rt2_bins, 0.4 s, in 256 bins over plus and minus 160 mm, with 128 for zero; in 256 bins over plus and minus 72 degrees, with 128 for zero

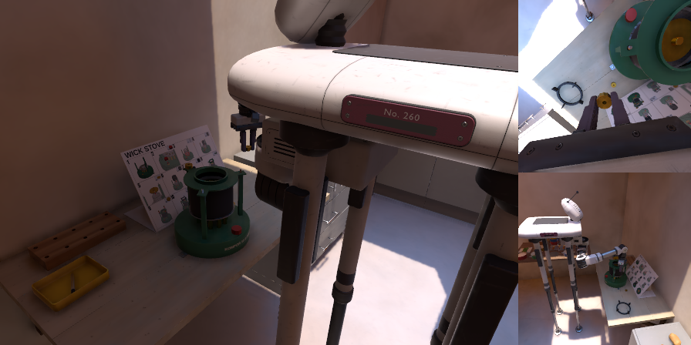R 577 -306 282, 1 -1 -100, 42 91 -1, 23. Base. Camera -98 585 725, 52 -74 -44, -81 -58 3

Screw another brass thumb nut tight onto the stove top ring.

0 104 183 137 128 129 180 255 128 128 128
